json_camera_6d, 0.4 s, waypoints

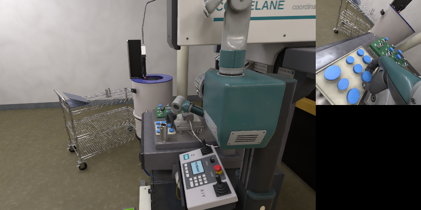R 86 138 1272, 3 93 36, -33 -33 88, 29, tips 15 26 124, 24 70 125, 6 70 125, -10 41 63, -21 40 57. Base. Camera 610, -3 -93 -36
{"arm": {"position": [0.086, 0.138, 1.272], "rotation": [-0.943, 0.147, -0.299, -0.332, -0.328, 0.885], "gripper": 0.029, "thumb": [0.015, 0.026, 0.124], "index": [0.024, 0.070, 0.125], "middle": [0.006, 0.070, 0.125], "ring": [-0.010, 0.041, 0.063], "little": [-0.021, 0.040, 0.057]}, "base": [0.000, 0.000, 0.000]}

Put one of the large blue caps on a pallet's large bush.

{"arm": {"position": [0.083, 0.076, 1.255], "rotation": [-0.942, 0.149, -0.300, -0.333, -0.327, 0.885], "gripper": 0.014, "thumb": [0.015, 0.037, 0.121], "index": [0.023, 0.063, 0.124], "middle": [0.006, 0.063, 0.123], "ring": [-0.010, 0.041, 0.059], "little": [-0.021, 0.040, 0.053]}, "base": [0.000, 0.000, 0.000]}
